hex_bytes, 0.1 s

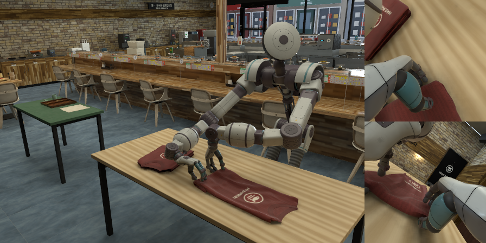R 71 873 1621, 38 84 -39, 58 -54 -60, 47, tips 21 27 152, 30 94 155, 6 94 155. L 198 874 1746, 38 84 -39, 58 -55 -60, 49, tips 21 -21 153, 30 -90 154, 6 -91 154. Base. Camera 909, -1 30 95, 100 4 0

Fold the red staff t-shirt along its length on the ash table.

7FE7F97F58008008008827FD7E580180080080080080080080280C7F38008008008CC800800800800800800800800800800800800
